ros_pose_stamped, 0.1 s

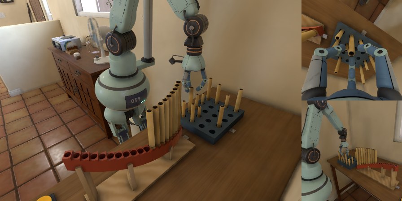R 354 113 166, 0 -1 -100, -2 100 -1, 36, tips 0 -26 146, 22 13 146, -23 13 146. Base. Camera 780 -421 520, -69 50 -52, 62 79 -7
pose: {position: {x: 0.3535, y: 0.1130, z: 0.1660}, orientation: {x: 0.011, y: -1.000, z: 0.003, w: 0.000}}
gripper: {position: 0.0360}
thumb: {thumb_x: 0.0000, thumb_y: -0.0261, thumb_z: 0.1460}
index: {index_x: 0.0223, index_y: 0.0128, index_z: 0.1462}
middle: {middle_x: -0.0225, middle_y: 0.0134, middle_z: 0.1462}
base: {forward: 0.0000, left: 0.0000, turn_left: 0.000}

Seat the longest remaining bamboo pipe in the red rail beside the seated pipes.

pose: {position: {x: 0.3535, y: 0.1130, z: 0.1550}, orientation: {x: 0.011, y: -1.000, z: 0.003, w: -0.001}}
gripper: {position: 0.0368}
thumb: {thumb_x: 0.0000, thumb_y: -0.0265, thumb_z: 0.1459}
index: {index_x: 0.0224, index_y: 0.0128, index_z: 0.1462}
middle: {middle_x: -0.0226, middle_y: 0.0134, middle_z: 0.1462}
